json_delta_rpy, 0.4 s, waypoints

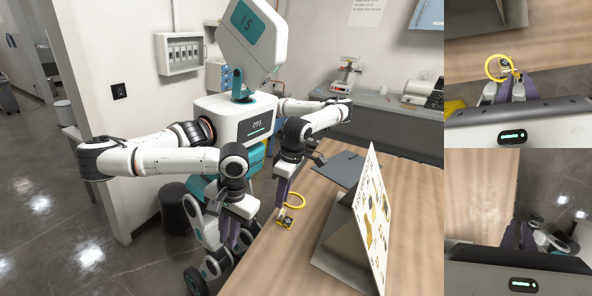R 349 -334 129, 0 0 -100, -98 -20 0, 18. L 358 -100 132, 0 -1 -100, 20 -98 1, 27. Base. Camera 612 -618 640, -63 60 -50, 68 74 3

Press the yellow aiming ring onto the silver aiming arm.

{"right": {"position": {"x": -0.1, "y": 0.2, "z": 0.0}, "grip": 0.45}, "left": {"position": {"x": 0.1, "y": 0.1, "z": 19.5}}}
